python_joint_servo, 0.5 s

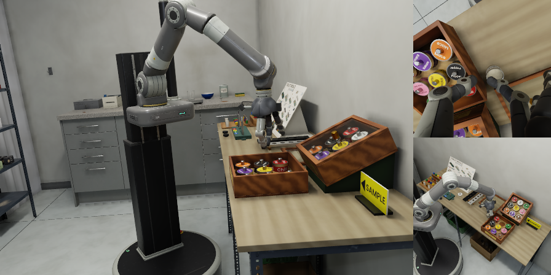R joints -7 39 23 97 -35 55 -96, 586 237 113, 1 0 -100, -50 86 -1, 21, tips 0 -23 176, 30 124 157, 0 21 178, -30 124 158. Torso joints 824. Base. Camera 1551 -577 439, -85 48 -23, 51 86 -8
arm.servo_j([-0.127, 0.685, 0.401, 1.694, -0.606, 0.965, -1.669])
arm.gripper.move(0.021)
arm.move_thumb(0.000, -0.023, 0.176)
arm.move_index(0.030, 0.124, 0.157)
arm.move_middle(0.000, 0.021, 0.178)
arm.move_ring(-0.030, 0.124, 0.158)
torso.move(0.824)
base.move(0.000, 0.000, 0.000)

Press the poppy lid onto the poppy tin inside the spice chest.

arm.servo_j([-0.298, 0.603, 0.470, 1.865, -0.619, 0.887, -1.524])
arm.move_ring(-0.030, 0.125, 0.157)
